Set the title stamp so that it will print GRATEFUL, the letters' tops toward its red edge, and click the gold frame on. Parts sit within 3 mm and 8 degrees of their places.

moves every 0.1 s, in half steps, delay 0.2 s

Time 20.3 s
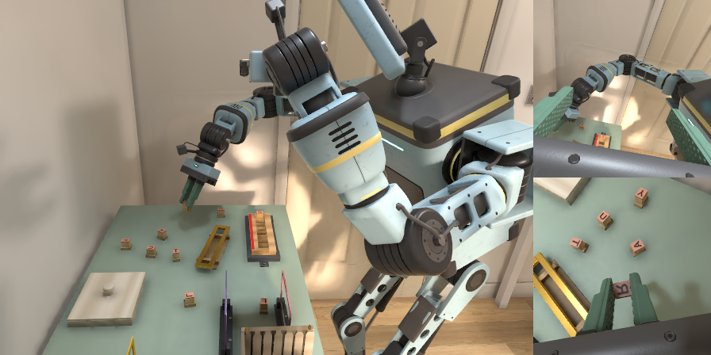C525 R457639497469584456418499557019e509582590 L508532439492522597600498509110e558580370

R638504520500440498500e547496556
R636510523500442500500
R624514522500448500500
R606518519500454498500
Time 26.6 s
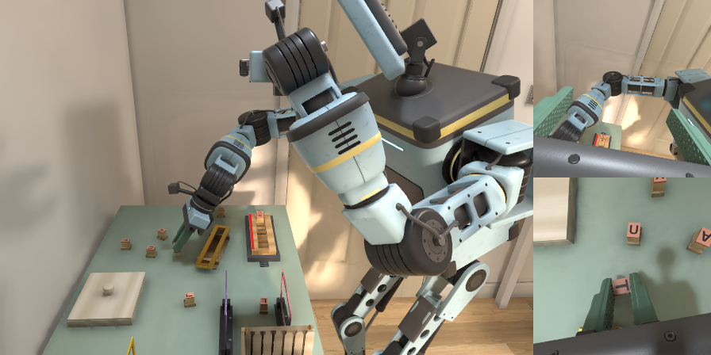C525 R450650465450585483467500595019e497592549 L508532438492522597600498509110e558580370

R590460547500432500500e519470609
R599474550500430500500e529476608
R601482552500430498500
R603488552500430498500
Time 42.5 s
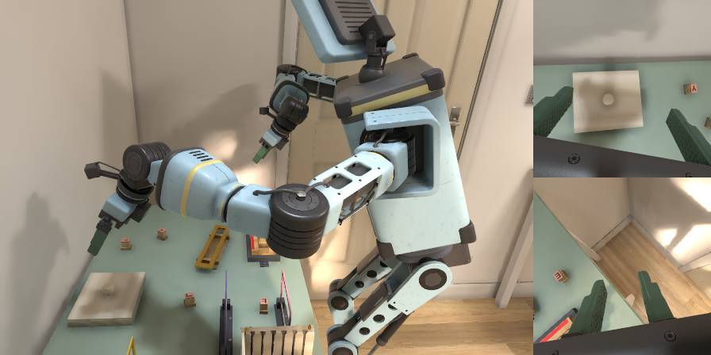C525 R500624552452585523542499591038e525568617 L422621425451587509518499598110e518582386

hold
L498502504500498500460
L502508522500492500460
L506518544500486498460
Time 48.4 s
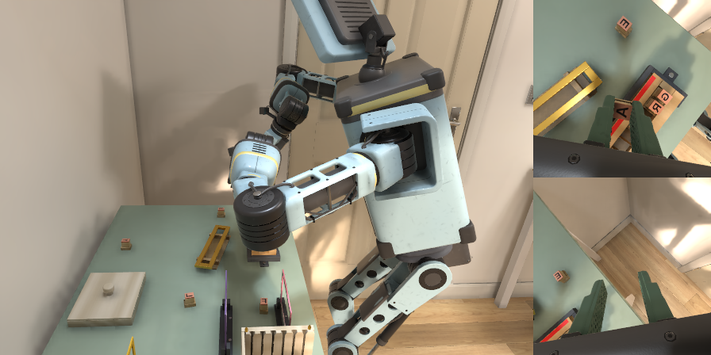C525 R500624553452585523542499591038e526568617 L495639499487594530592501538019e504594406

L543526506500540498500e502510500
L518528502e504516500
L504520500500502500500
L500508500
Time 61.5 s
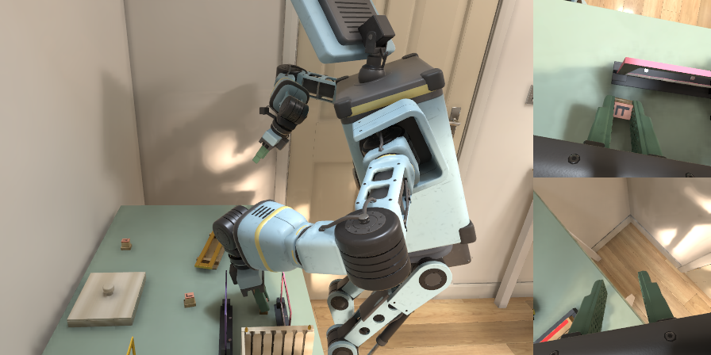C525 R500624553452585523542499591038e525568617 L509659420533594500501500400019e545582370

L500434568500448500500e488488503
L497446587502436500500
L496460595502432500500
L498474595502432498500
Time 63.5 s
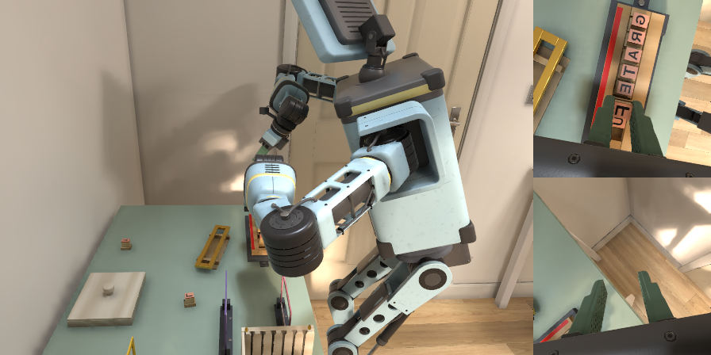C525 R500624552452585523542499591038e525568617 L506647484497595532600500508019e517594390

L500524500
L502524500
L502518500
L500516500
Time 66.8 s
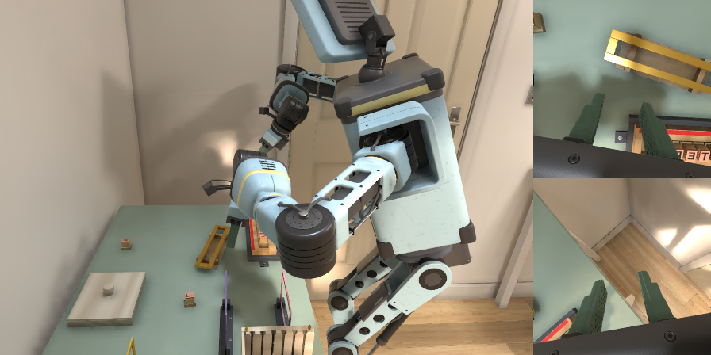C525 R500624553452585523542499591038e525568617 L485643455482598499494500600042e523589384

L476504454503432492500
L476504454503432494500
L474504454504432496500
L474506456506432496500
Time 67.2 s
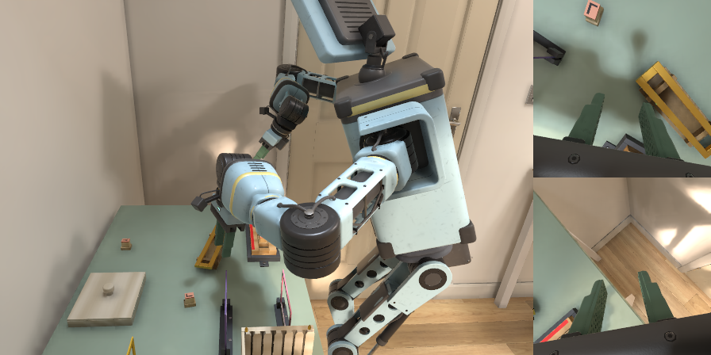C525 R500624553452585523542499591038e525568617 L479643445490599493445500584042e525589382

L474506456506430496500
L474508458506432498500
L474510458506432498500e507494493
L472510458506432498500
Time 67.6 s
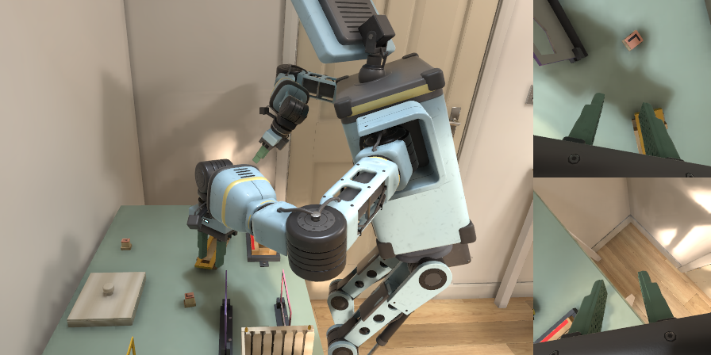C525 R500624553452585523542499591038e525568617 L474644436497600493411500545042e527589381

L472514458506432499500
L473522460506432501500
L475526464506438501500
L482530475504460502500
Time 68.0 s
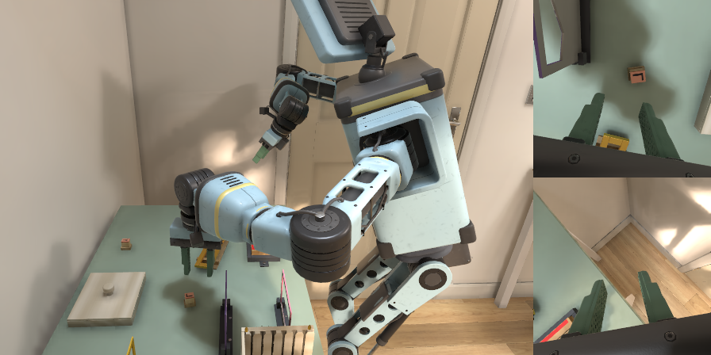C525 R500624553452585523542499591038e525568617 L468647427500600497400500496042e528589380

L491530487
L498520496500498500500
hold
L500500500
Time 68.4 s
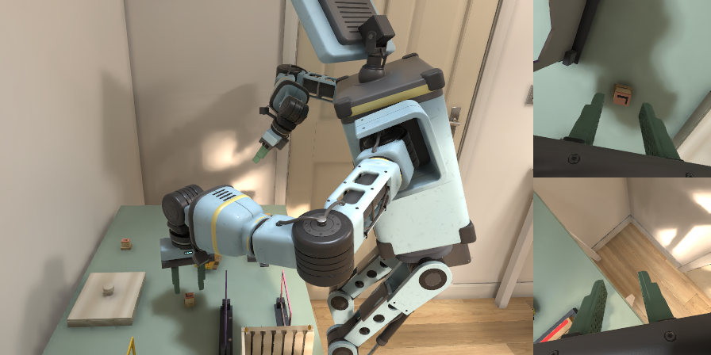C525 R500624552452585523542499591038e525568617 L465653422500600500404500471042e529590380

hold
L500504500
L500520500
L500534500500502500500
L500534500
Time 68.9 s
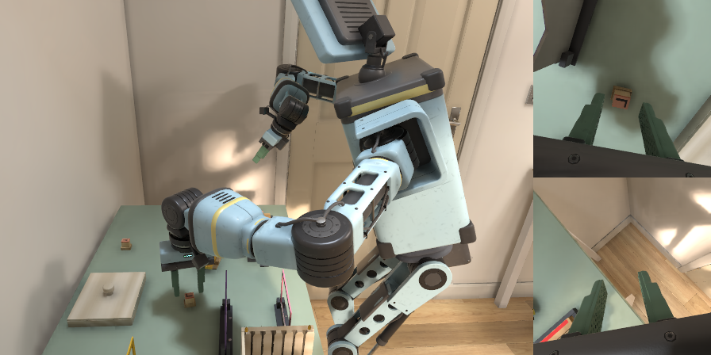C525 R500624553452585523542499591038e525568617 L465654422500600500404500471042e528591380

L500524500
L500512500
hold
hold
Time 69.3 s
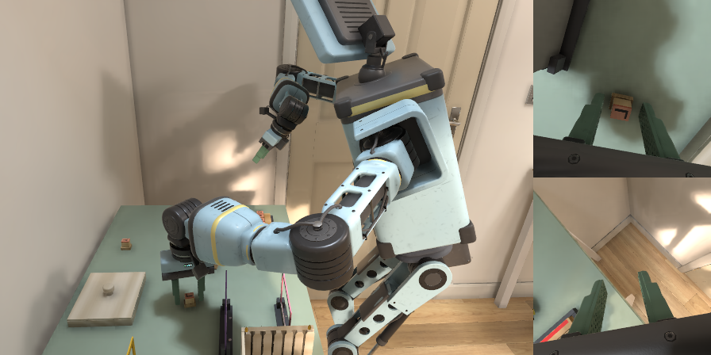C525 R500624552452585523542499591038e525568617 L465661422500600500404500472042e528593380

L500500502500500500467
hold
L500500500
hold
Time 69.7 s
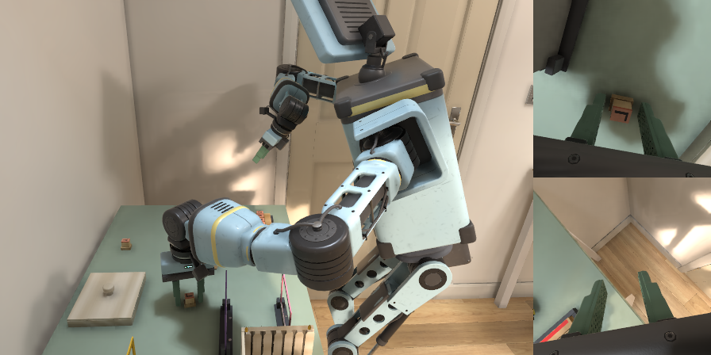C525 R500624553452585523542499591038e525568617 L465661422500600500404500472025e528593380

hold
hold
L502474502500504500500
L507448507500512500500
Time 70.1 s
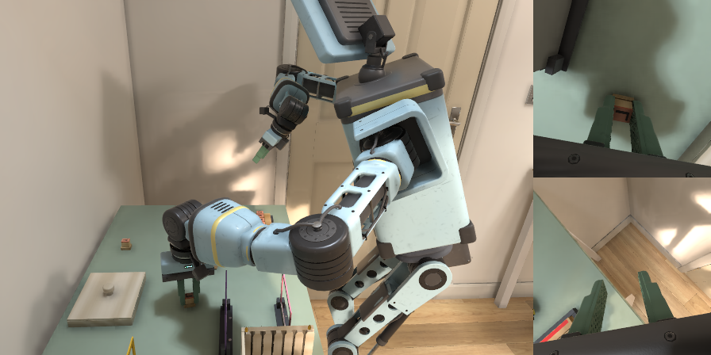C525 R500624553452585523542499591038e525568617 L465661422500600500404500472019e528593380

L513442517500536500500
L522450528500560500500
L527460534500572500500e498482498
L529468536500574500500
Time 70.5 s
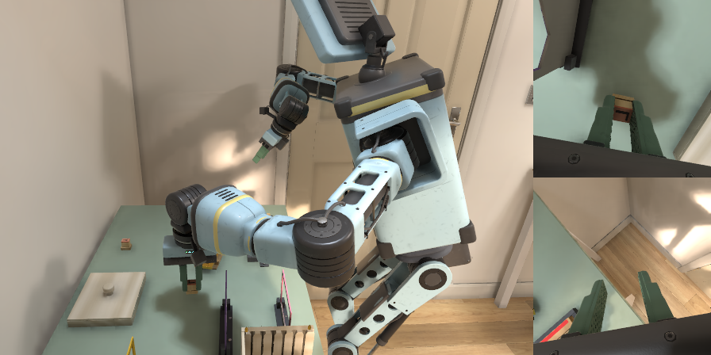C525 R500624553452585523542499591038e525568617 L468650426500600500400500497019e529590379

L531476537500572500500
L531482537500572500500
L531484537500572500500
L531486539500572500500
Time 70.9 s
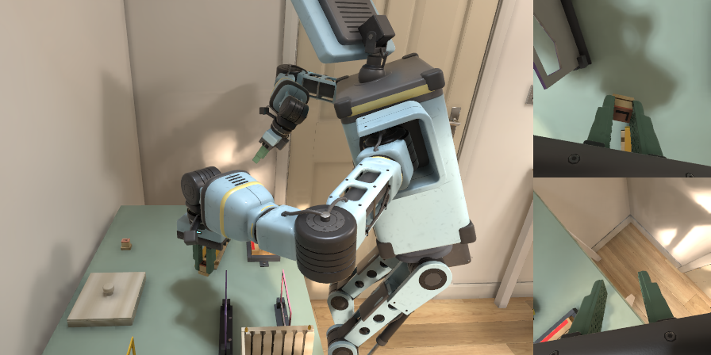C525 R500624553452585523542499591038e525568617 L474644433500600500413500550019e529587379

L531488539500574500500
L531490539500574500500
L531492539500572500500
L531494539500572500500e487498509
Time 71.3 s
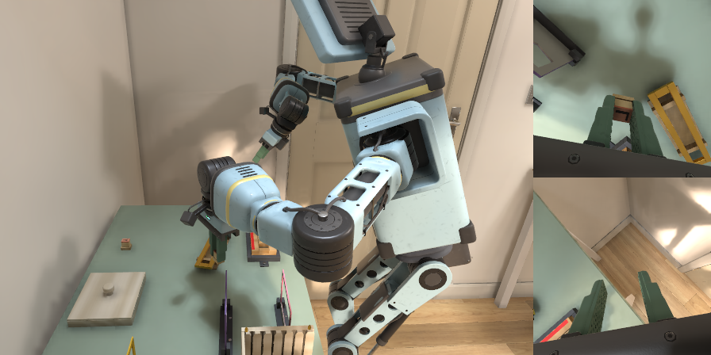C525 R500624553452585523542499591038e525568617 L481642442499600500452499588019e528588380

L531496539500572498500e485496509
L533496539500574498500
L533498539500572500500
L533500539500574500500
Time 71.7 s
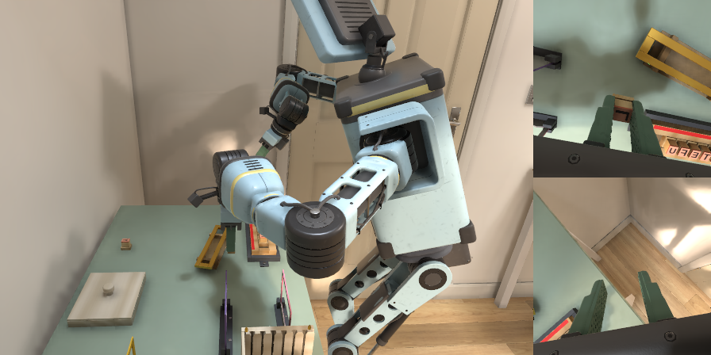C525 R500624553452585523542499591038e525568617 L488640450500600500505500600019e524588382

L533500539500574500500
L533502539500572500500
L531502539500572500500
L531504539500572500500
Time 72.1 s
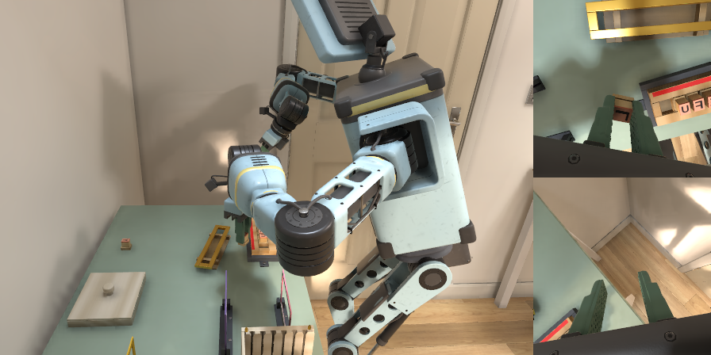C525 R500624553452585523542499591038e525568617 L495640459500600500556500583019e520590386

L531506539500572500500e476506522
L531510539500574500500e474504526
L531512537500574500500
L529518536502568500500
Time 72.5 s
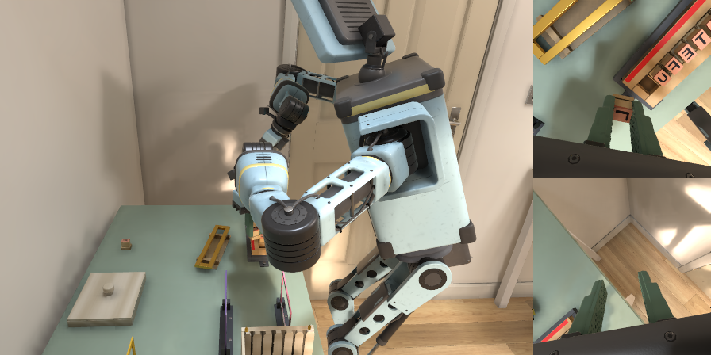C525 R500624553452585523542499591038e525568617 L502642467500600500591500541019e515592391

L522528524502544500500
L511530513500518500500
L502518506
L500508502
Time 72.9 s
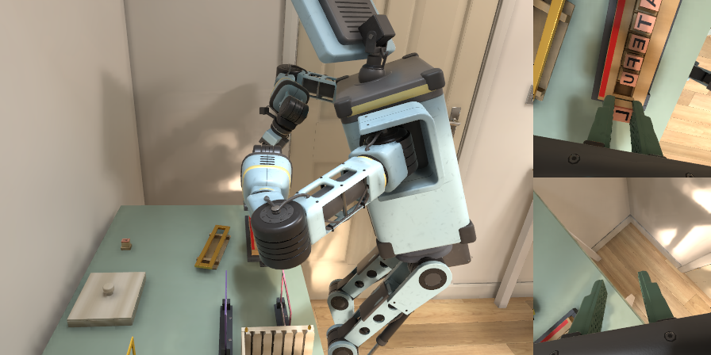C525 R500624553452585523542499591038e525568617 L507647472500600501600500508019e512595395

L500502500500500500500
L500500498
hold
hold
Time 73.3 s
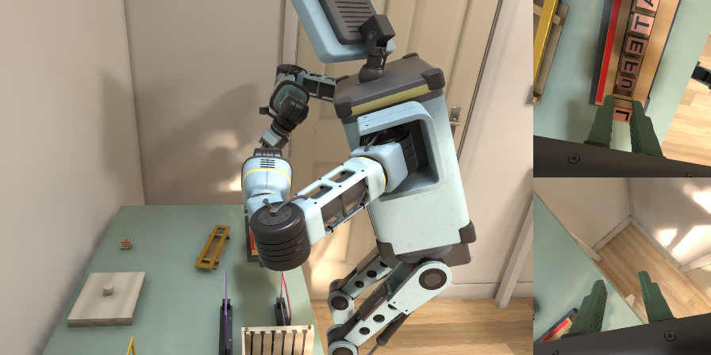C525 R500624553452585523542499591038e525568617 L507648473500600501600500508019e512596395

hold
L500512502
L500524504
L500526504
L500520502
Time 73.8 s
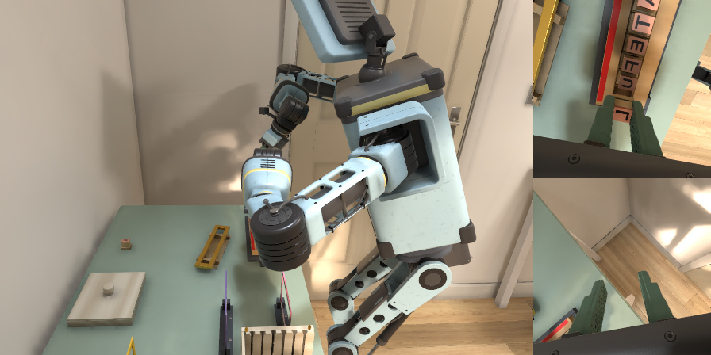C525 R500624553452585523542499591038e525568617 L507650473500600500600500508019e512597396

L500516500
L500512500
hold
L500502500
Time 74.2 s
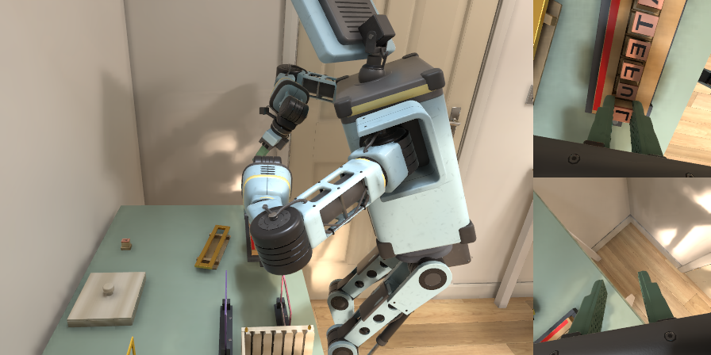C525 R500624553452585523542499591038e525568617 L507654473500600501600500508019e513599396

hold
hold
L500506500
L500510500500500500511
L500508500
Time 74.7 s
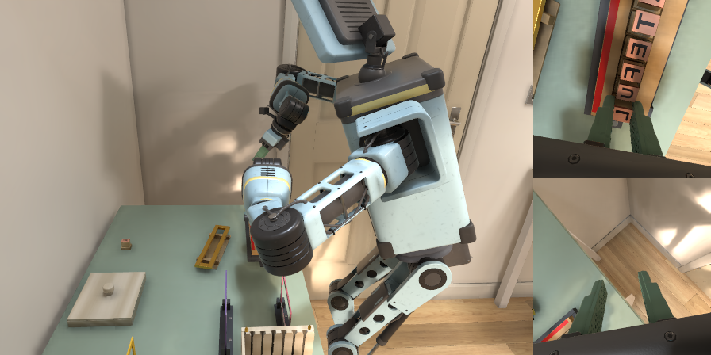C525 R500624553452585523542499591038e525568617 L507655473500600501600500508019e513599396

hold
hold
L500496500500500500540
L500476500
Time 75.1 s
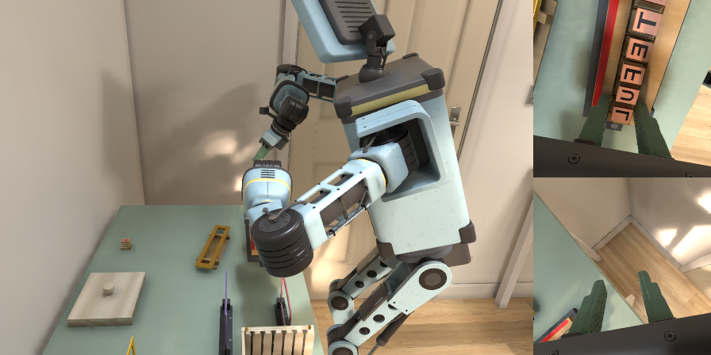C525 R500624553452585523542499591038e525568617 L507656473500600501600500508030e513600396

L496452500
L480428504508504501500
L456416508516508501500
L430422508530512499500e515456469
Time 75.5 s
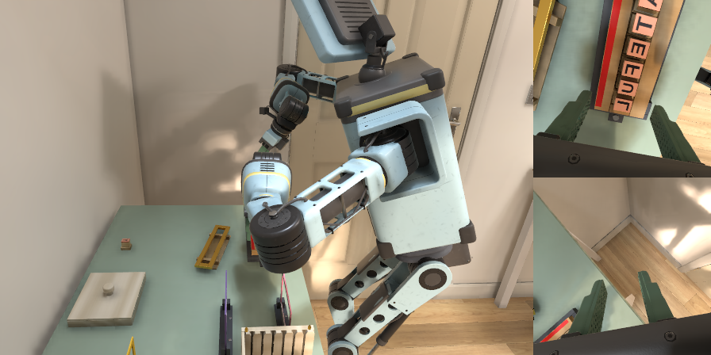C525 R500624553452585523542499591038e525568617 L505646474500600503600500507070e512595395

L408436508544518500500
L398462507548520500500
L398484507546520498500
L416506507538516499500
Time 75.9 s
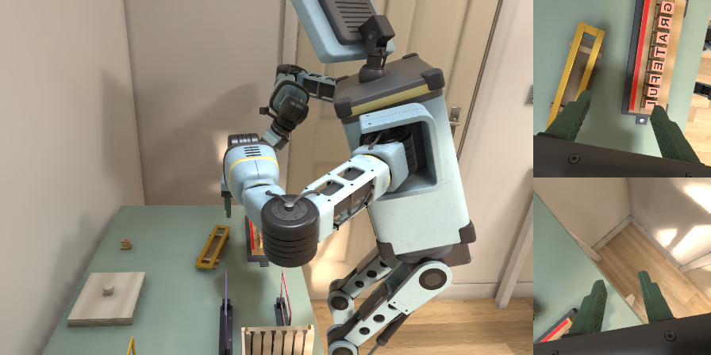C525 R500624552452585523542499591038e525568617 L487633475502595531600499495070e517589389

L434520506530512499500
L462530503516508499500
L484530501506504499500
L498518502
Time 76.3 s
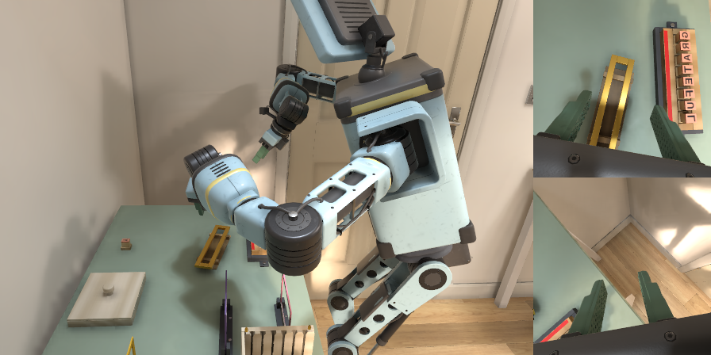C525 R500624552452585523542499591038e525568617 L473636477508586550599499485070e517594389

L500508500
hold
hold
L502516500
L504534502
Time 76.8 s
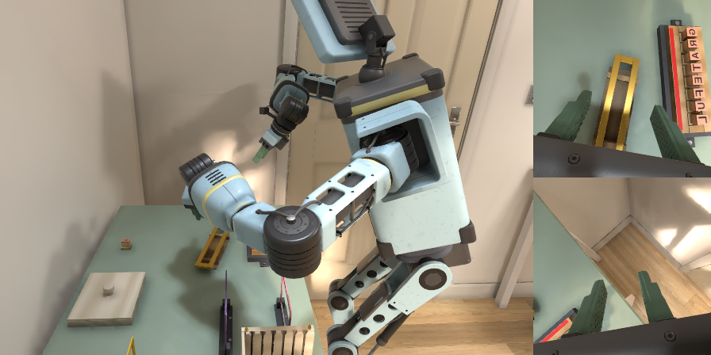C525 R500624553452585523542499591038e525568617 L472638477508586551599500485070e517595390

L502550502
L500560500
L500562500
L500560500
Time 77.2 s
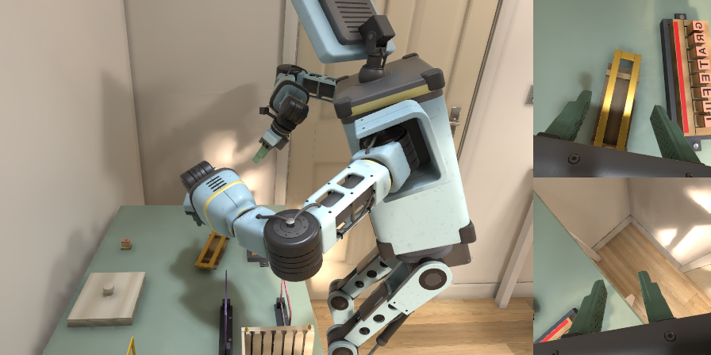C525 R500624553452585523542499591038e525568617 L473646477508586551599500485070e518599390

L500546500
L500530500e500504502
L500514500
hold
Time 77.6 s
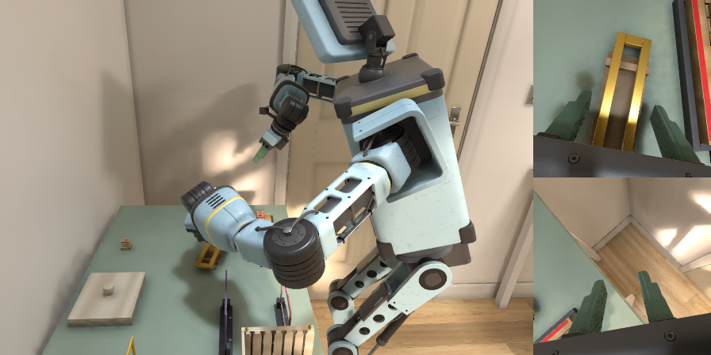C525 R500624553452585523542499591038e525568617 L473658477508586551599500485070e519602391

hold
L500500500500500500465
hold
hold
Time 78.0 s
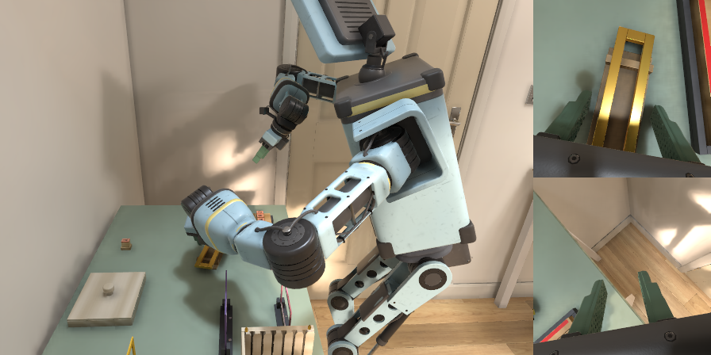C525 R500624553452585523542499591038e525568617 L473659477508586551599500485069e519602391

hold
hold
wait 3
L502478500
L506454503
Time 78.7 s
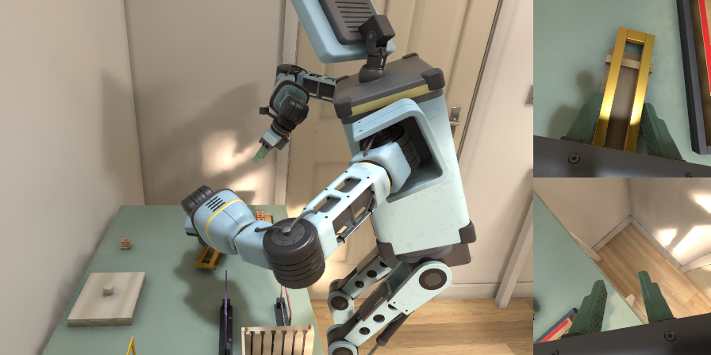C525 R500624553452585523542499591038e525568617 L473659477508586551599500485045e519602391

L525434514500494500500
L550430526500488500500
L573444538502484500500
L590462549502482500500
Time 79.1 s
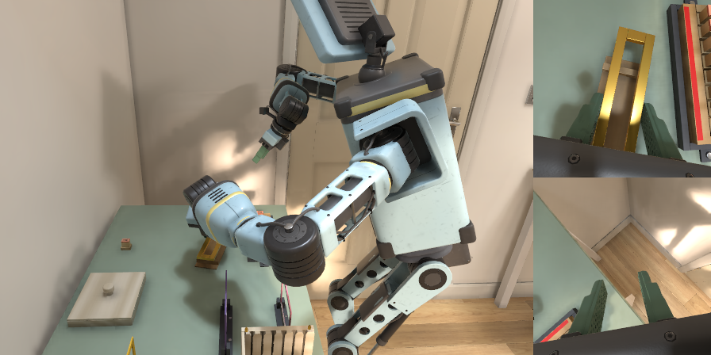C525 R500624552452585523542499591038e525568617 L477649479506586551599500488045e520598389

L595484550500482500500
L586502545500482500500
L571516538502484498500
L555526529502488498500
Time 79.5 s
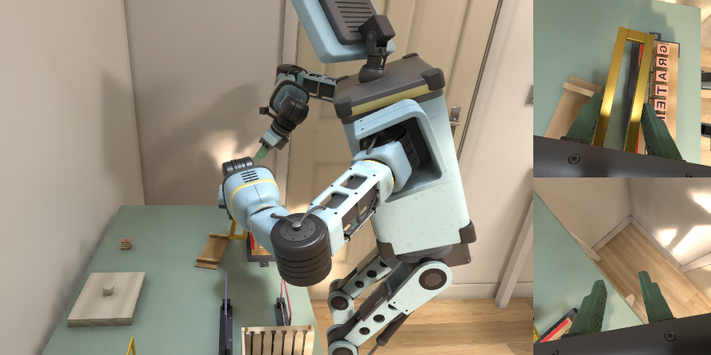C525 R500624553452585523542499591038e525568617 L495642489499586551600501501045e521598388

L531532515
L513532507e500510504
L502520500
hold
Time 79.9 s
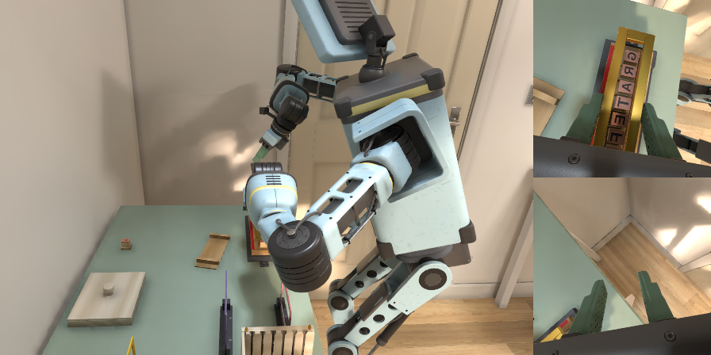C525 R500624553452585523542499591038e525568617 L505648494496585552600500508045e521602389

hold
L500500500
hold
L500500500498500500500
L502500500496500500500
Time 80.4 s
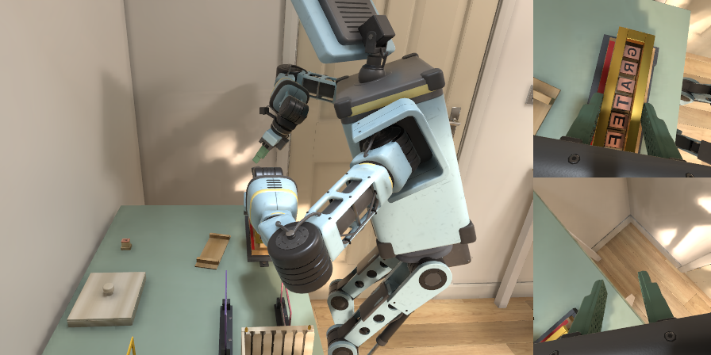C525 R500624553452585523542499591038e525568617 L505649494496585552600500508045e521602389

L502504502
L500508502
L500514500
L500516500
